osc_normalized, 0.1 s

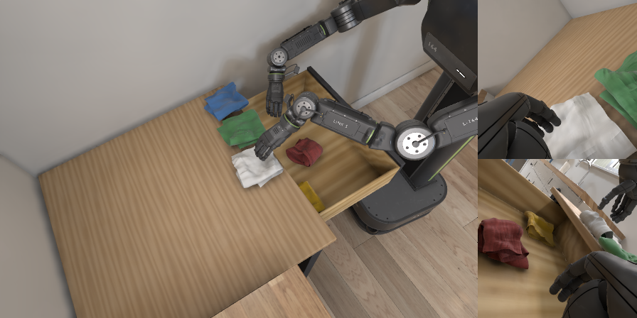R 512 -272 760, 12 21 -97, 46 86 24, 29, tips 13 19 105, 18 60 106, 3 60 105, -10 61 102, -23 62 92. L 650 -65 889, 10 1 -99, -99 -5 -10, 60, tips 12 -3 105, 18 -75 105, 4 -76 105, -11 -76 102, -23 -77 91. Base. Camera 873 429 1802, -11 -48 -87, -92 38 -9

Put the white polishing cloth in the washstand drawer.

[0.000, 0.000, 0.000, 0.000, 0.000, 0.000, 0.28, 0.000, 0.000, 0.000, 0.000, 0.000, 0.000, 0.000, 0.000, 0.000, 0.000, 0.000, 0.000, 0.000, 0.000, 0.000, -0.005, -0.001, -0.051, 0.000, 0.000, 0.000, -0.50, 0.000, 0.000, 0.000, 0.000, 0.000, 0.000, 0.000, 0.000, 0.000, 0.000, 0.000, 0.000, 0.000, 0.000, 0.000, 0.000, 0.000, 0.000]
